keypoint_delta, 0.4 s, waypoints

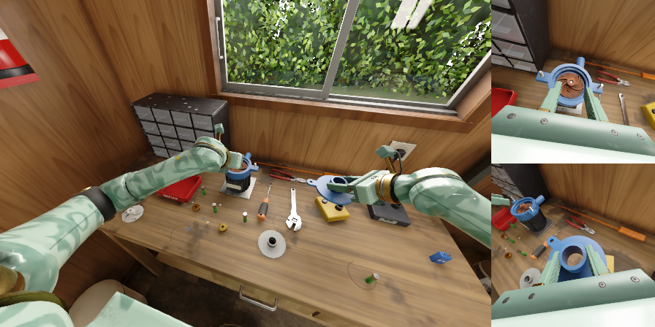R 282 377 339, -38 63 68, 87 0 49, 46. L -45 388 462, 23 67 71, 95 -1 -30, 43. Base. Head 17 41. Camera 577, 0 66 75, 100 0 0

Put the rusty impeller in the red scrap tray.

R500499499514500509486500493 L512546541
